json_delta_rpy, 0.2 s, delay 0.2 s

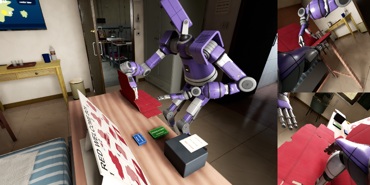R 518 -43 790, -1 -2 -100, 8 100 -2, 96, tips 15 -12 123, 21 106 124, 4 106 125, -13 107 122. L 278 91 700, 32 -25 -91, -72 56 -41, 30, tips 56 -104 75, 27 -145 96, 5 -153 102, -18 -145 97. Base. Camera 906 816 1254, -41 -81 -43, -89 46 -2

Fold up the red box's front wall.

{"right": {"position": {"x": 0.3, "y": -1.8, "z": -7.3}}, "left": {"grip": 0.31}}
